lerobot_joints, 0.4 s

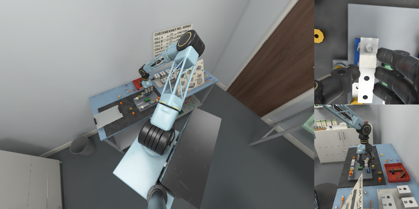R joints 88 61 51 109 -67 47 -150, 455 -479 105, 0 1 -100, -88 48 0, 19, tips 0 -21 175, 30 21 177, 0 21 178, -30 20 177. Torso joints 628. Base. Camera -24 140 968, 28 -50 -82, -87 -49 0
{"j1.pos": 88.3, "j2.pos": 61.1, "j3.pos": 50.6, "j4.pos": 109.1, "j5.pos": -67.4, "j6.pos": 47.0, "j7.pos": -150.0, "grip.pos": 12, "thumb_x.pos": 0.0, "thumb_y.pos": -21.2, "thumb_z.pos": 175.0, "index_x.pos": 30.3, "index_y.pos": 21.1, "index_z.pos": 177.5, "middle_x.pos": 0.0, "middle_y.pos": 20.7, "middle_z.pos": 177.8, "ring_x.pos": -30.3, "ring_y.pos": 20.4, "ring_z.pos": 177.4, "t1.pos": 627.9, "forward.pos": 0.0, "left.pos": 0.0, "turn_left.pos": 0.0}

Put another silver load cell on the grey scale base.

{"j1.pos": 89.3, "j2.pos": 62.1, "j3.pos": 50.4, "j4.pos": 105.4, "j5.pos": -66.3, "j6.pos": 48.4, "j7.pos": -153.9, "grip.pos": 2, "thumb_x.pos": 0.0, "thumb_y.pos": -5.8, "thumb_z.pos": 169.3, "index_x.pos": 30.3, "index_y.pos": 12.9, "index_z.pos": 174.9, "middle_x.pos": 0.0, "middle_y.pos": 12.3, "middle_z.pos": 175.2, "ring_x.pos": -30.3, "ring_y.pos": 12.6, "ring_z.pos": 174.6, "t1.pos": 627.3, "forward.pos": 0.1, "left.pos": -0.1, "turn_left.pos": 0.0}
